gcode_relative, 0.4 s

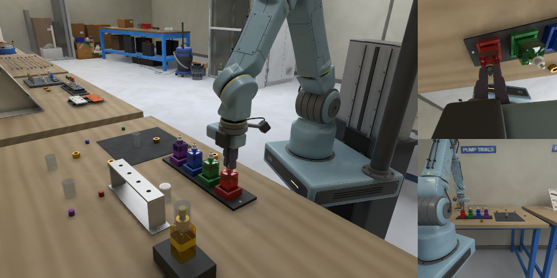R 420 201 102, 0 -1 -100, 43 -90 1, 9. Base. Camera 637 818 448, -23 -89 -40, -97 24 2

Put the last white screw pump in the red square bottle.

G91 G1 X-0.2 Y0.9 Z-1.0 A0.2 B0.0 C0.0 S23.8
